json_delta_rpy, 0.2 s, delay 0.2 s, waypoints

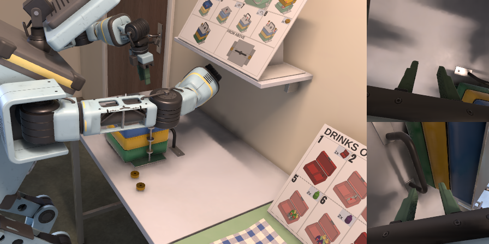R 545 -97 96, -65 25 -72, -75 -1 67, 40. L 555 103 157, 20 1 -98, 3 -100 0, 36. Base. Camera -88 -1098 711, 51 72 -48, 84 -54 9

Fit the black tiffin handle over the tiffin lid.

{"right": {"position": {"x": -4.2, "y": 2.7, "z": -10.0}, "rotation": {"roll": 0.0, "pitch": -0.4, "yaw": -0.2}}, "left": {"position": {"x": 0.6, "y": -0.1, "z": 0.0}, "rotation": {"roll": -0.1, "pitch": 0.0, "yaw": -0.3}}, "base": {"forward": -0.1, "left": 0.3, "turn_left": 0.0}}
